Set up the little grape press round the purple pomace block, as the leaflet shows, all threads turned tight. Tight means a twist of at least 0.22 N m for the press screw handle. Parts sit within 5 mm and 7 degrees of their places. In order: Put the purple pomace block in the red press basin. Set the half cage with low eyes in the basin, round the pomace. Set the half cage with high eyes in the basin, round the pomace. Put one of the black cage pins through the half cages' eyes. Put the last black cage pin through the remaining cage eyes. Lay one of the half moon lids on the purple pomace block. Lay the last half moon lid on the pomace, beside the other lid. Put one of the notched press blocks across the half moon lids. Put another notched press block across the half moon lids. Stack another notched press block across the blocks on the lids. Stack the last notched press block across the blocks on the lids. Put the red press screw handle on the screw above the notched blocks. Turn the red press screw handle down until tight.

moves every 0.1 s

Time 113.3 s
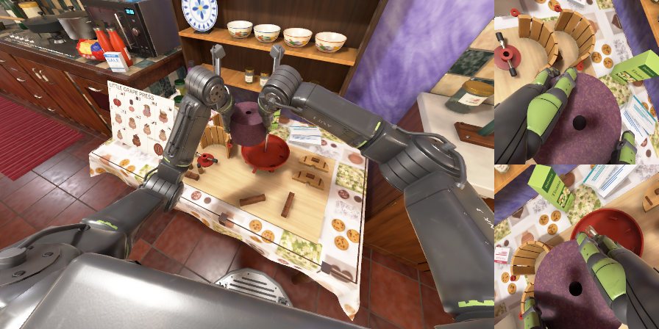C552 R499584373424551540564564542030t555604574i527644595m505654600r481648593l461624582e579561297 L506585373582550526556436447033t555396574i527355592m504342596r482352593l460375581e445600310

R524474528i499497504m500495506 L544474528i501503504m501508509r501512513l500501502e513457529
R525484528m500497504l499499502 L547484529i501503504m501509511r502511512l500502502e516461523
R523492527502498503500i499496505m500497505r504489512l500498503 L546492527i501503504m502509510r502512513l500501501e519466517
R516500520i499495505m500497505r504488512l500499502 L537498519i501503505r502512513e518477510
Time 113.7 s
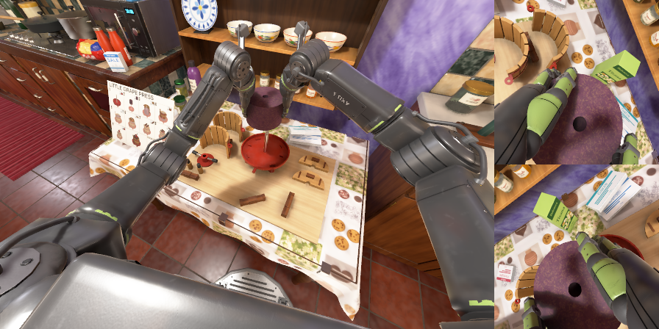C552 R514579387424551540565564542030t555604574i527644596m505654601r481648594l460623584e581557297 L520580387582551525556436447031t555396574i527356594m503345600r481353595l460377584e449584319

R506502512m500497504 L528500510m502508509r502512513
R495500503502497503500i499496504m500497503r504489511 L519498501
Rr504489511 Li501503504r502513513
Rm500496505 Li501503505
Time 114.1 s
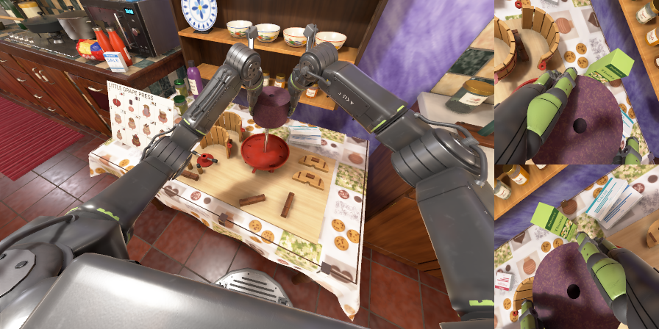C552 R519581390424551540564564542028t555604574i526641600m505655601r482645597l460623585e581558296 L524582391582551526556436447030t555396574i527357596m504347602r482354596l460377585e452582320

Ri500499501m500497504 Li501505506
Rm500496504r505489510 Li501504505
Ri501500500m500497504r505489511 Li501503504r502511511
Rm500497503 Li500503504m501505505
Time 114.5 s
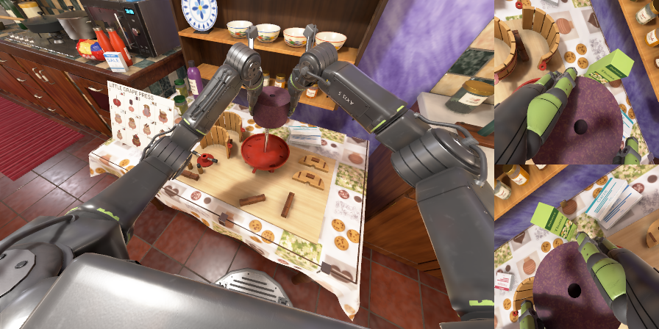C552 R519581390424551540565564542029t555604574i526642598m504654601r482646596l460623585e581558296 L524582391582551526556436447029t555396574i527356597m504348604r482355597l460377585e452582320

R486494497 Li500503503
Ri501499501m500496504 Li500503504m501504504
R485495497i501499501r505487513 L511495494
R483498497 L509498495m501503503r503511510
R482501497501497503500 L508502495500503497500i500503503
